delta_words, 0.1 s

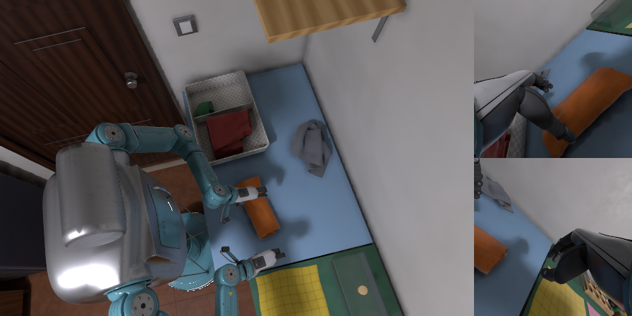R 48 1110 52, 33 94 11, 89 -35 30, 26, tips 15 26 124, 21 67 125, 4 68 125. L -24 1145 274, 11 99 4, -93 12 -34, 96, tips 15 12 123, 21 -106 124, 4 -107 125. Base. Camera 2044, -7 93 37, 100 7 0

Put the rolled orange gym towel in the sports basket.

R open 1t500500500i500501500m500500500 L right 4 down 3 near 4 tipleft 1t500500500i500501500m500500500 B500500500
